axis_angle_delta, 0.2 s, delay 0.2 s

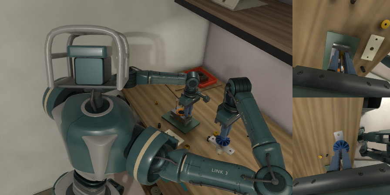R 330 -330 270, 0 0 -100, -98 18 0, 7. L 531 -75 83, 0 0 -100, -99 16 0, 15. Base. Camera -341 -491 930, 62 49 -62, 62 -78 1

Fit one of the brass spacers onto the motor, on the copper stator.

right position: 0.0 0.0 0.1; gripper: 0.0
left position: 0.0 0.0 -0.2; rotation: 0.63 -0.78 0.00 0.5; gripper: 3.1
base: 0.0 0.0 0.0
